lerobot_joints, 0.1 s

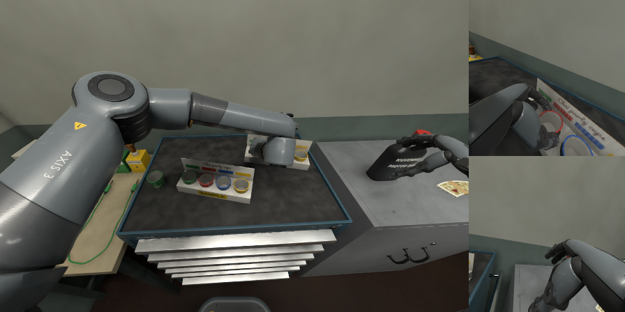R joints 85 146 -106 122 -65 10 -171, 452 -481 156, 52 18 -84, 80 -45 40, 88, tips 16 -6 123, 28 99 124, 6 99 125, -17 98 121. L joints 106 22 -95 84 -123 74 -16, 599 -132 56, 50 -48 -72, -60 -79 10, 25, tips 16 -16 123, 26 -71 125, 6 -44 67, -13 -42 59. Torso joints 665. Camera 133 0 464, 73 0 -69, 0 -100 0
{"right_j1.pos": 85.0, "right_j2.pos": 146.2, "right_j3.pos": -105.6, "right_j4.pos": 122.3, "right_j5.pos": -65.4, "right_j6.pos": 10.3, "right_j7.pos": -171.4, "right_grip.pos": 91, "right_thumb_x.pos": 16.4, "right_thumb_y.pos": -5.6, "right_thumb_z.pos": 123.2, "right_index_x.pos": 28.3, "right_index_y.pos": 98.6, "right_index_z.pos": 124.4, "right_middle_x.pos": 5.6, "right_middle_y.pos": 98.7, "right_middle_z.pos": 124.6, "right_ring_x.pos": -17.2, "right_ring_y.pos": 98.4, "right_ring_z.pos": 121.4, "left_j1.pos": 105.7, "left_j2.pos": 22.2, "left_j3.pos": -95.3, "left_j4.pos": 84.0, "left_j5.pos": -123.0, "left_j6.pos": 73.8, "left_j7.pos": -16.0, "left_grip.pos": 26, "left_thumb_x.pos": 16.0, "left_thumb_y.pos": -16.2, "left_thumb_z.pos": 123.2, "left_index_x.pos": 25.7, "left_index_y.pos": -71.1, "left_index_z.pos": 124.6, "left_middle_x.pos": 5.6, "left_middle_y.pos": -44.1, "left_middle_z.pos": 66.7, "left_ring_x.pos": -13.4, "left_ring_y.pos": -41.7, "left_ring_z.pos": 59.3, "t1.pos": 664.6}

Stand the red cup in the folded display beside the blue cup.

{"right_j1.pos": 85.0, "right_j2.pos": 146.2, "right_j3.pos": -105.6, "right_j4.pos": 122.2, "right_j5.pos": -65.4, "right_j6.pos": 10.3, "right_j7.pos": -171.4, "right_grip.pos": 91, "right_thumb_x.pos": 16.6, "right_thumb_y.pos": -5.5, "right_thumb_z.pos": 123.2, "right_index_x.pos": 28.7, "right_index_y.pos": 98.8, "right_index_z.pos": 124.4, "right_middle_x.pos": 5.6, "right_middle_y.pos": 99.2, "right_middle_z.pos": 124.5, "right_ring_x.pos": -17.7, "right_ring_y.pos": 98.5, "right_ring_z.pos": 121.4, "left_j1.pos": 105.5, "left_j2.pos": 21.7, "left_j3.pos": -95.4, "left_j4.pos": 83.6, "left_j5.pos": -123.2, "left_j6.pos": 73.7, "left_j7.pos": -15.9, "left_grip.pos": 11, "left_thumb_x.pos": 16.5, "left_thumb_y.pos": -18.2, "left_thumb_z.pos": 123.3, "left_index_x.pos": 25.7, "left_index_y.pos": -69.1, "left_index_z.pos": 124.6, "left_middle_x.pos": 5.6, "left_middle_y.pos": -44.1, "left_middle_z.pos": 67.0, "left_ring_x.pos": -13.4, "left_ring_y.pos": -41.7, "left_ring_z.pos": 59.2, "t1.pos": 664.6}
